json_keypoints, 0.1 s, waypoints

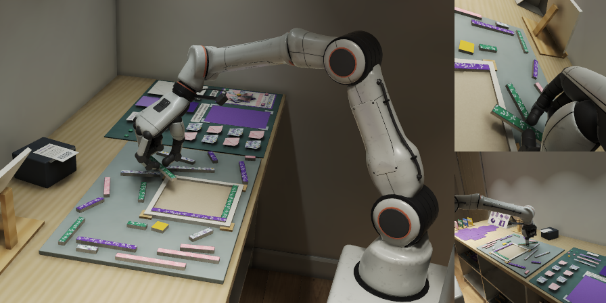R 673 -60 55, 1 -2 -100, 60 80 -1, 1, tips 24 49 155, 26 79 157, 9 64 89, -14 60 80, -31 59 72. Base. Camera 101 1226 782, 26 -86 -43, -95 -32 6
{"arm": {"points": [671.4, -57.9, 175.0, 666.8, -68.8, 55.1, 679.5, -51.8, 55.0], "thumb": [24.3, 49.1, 154.8], "index": [26.1, 79.0, 156.8], "middle": [9.4, 64.3, 88.9], "ring": [-14.4, 60.1, 79.9], "little": [-31.2, 59.1, 72.5]}, "base": [0.0, 0.0, 0.000]}

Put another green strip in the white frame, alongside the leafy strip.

{"arm": {"points": [605.8, 0.4, 170.5, 602.8, -10.0, 50.6, 607.8, 9.4, 50.5], "thumb": [25.3, 56.0, 151.8], "index": [26.8, 73.5, 154.0], "middle": [9.5, 64.3, 88.7], "ring": [-14.8, 60.5, 79.8], "little": [-30.6, 59.0, 72.3]}, "base": [0.0, 0.6, 0.000]}
